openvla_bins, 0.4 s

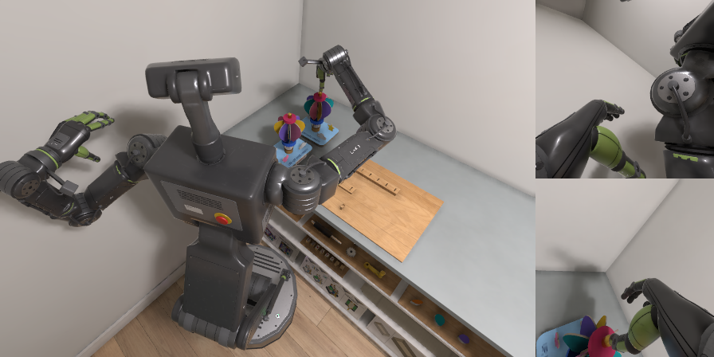R 217 -398 1109, 4 46 89, 4 -89 46, 63, tips 15 8 124, 24 86 126, 7 86 125, -10 40 66, -22 39 59. L -460 -108 750, 12 -11 99, -38 91 15, 96, tips 15 12 123, 21 -106 124, 4 -106 125, -13 -107 122, -28 -104 102. Base. Camera 879, -4 -61 -79

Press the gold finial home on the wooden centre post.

128 118 115 128 128 128 172 128 128 128 128 128 128 128 128 128 128 128 128 128 128 128 128 128 128 128 128 128 255 128 128 128 128 128 128 128 128 128 128 128 128 128 128 128 128 128 128
